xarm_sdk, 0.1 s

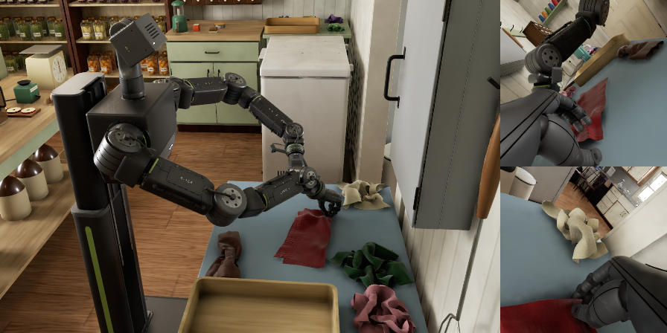R 622 99 781, 6 3 -100, 86 50 7, 2, tips 12 32 104, 20 46 106, 5 47 105, -8 34 54, -18 33 48. L 504 188 823, 7 -38 -92, -15 91 -38, 31, tips 13 -18 104, 20 -61 105, 5 -61 105, -8 -34 55, -18 -33 50. Base. Camera 561 -1253 1675, -13 87 -47, 99 13 -3
right.set_servo_cartesian([621.8, 99.3, 780.8, 176.1, 0.0, 120.2])
right.set_gripper_position(17)
right.move_thumb(12.3, 32.0, 104.0)
right.move_index(19.7, 45.6, 106.0)
right.move_middle(5.0, 46.8, 104.6)
right.move_ring(-8.2, 34.0, 54.2)
right.move_little(-17.9, 33.2, 48.2)
left.set_servo_cartesian([504.0, 188.2, 823.5, -157.4, 0.3, -170.8])
left.set_gripper_position(323)
left.move_thumb(12.7, -17.7, 104.1)
left.move_index(19.8, -60.8, 105.2)
left.move_middle(5.1, -60.9, 105.0)
left.move_ring(-8.2, -33.6, 55.4)
left.move_little(-18.2, -32.8, 50.0)
base.move(0.0, 0.0, 0.0)

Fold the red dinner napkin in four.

right.set_servo_cartesian([622.2, 99.8, 790.8, 175.4, 0.2, 120.7])
right.set_gripper_position(142)
right.move_thumb(12.7, 27.0, 104.6)
right.move_index(19.8, 53.0, 104.6)
right.move_middle(5.0, 51.1, 105.2)
right.move_ring(-8.2, 34.1, 54.7)
right.move_little(-17.4, 33.3, 48.6)
left.set_servo_cartesian([504.4, 186.8, 822.1, -156.3, 0.1, -171.9])
left.set_gripper_position(328)
left.move_thumb(12.1, -17.1, 104.8)
left.move_index(19.9, -60.9, 105.2)
left.move_middle(5.1, -61.7, 105.5)
left.move_ring(-8.2, -33.7, 55.4)
left.move_little(-18.0, -32.8, 49.5)
